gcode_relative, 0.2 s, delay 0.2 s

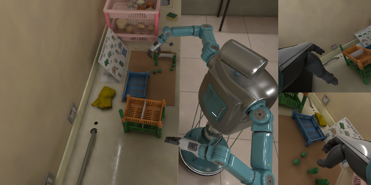R 268 -602 160, 0 1 -100, 100 -4 0, 35, tips 15 22 124, 21 72 125, 4 72 125. L 483 201 395, 18 -51 -84, -79 44 -43, 96, tips 16 13 123, 21 -104 125, 4 -107 125. Base. Camera 749 546 1418, -16 -56 -81, -93 35 -6

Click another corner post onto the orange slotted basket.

T1 G91 G1 X-6.0 Y-6.2 Z-12.2 A0.0 B0.0 C0.0 S35.7
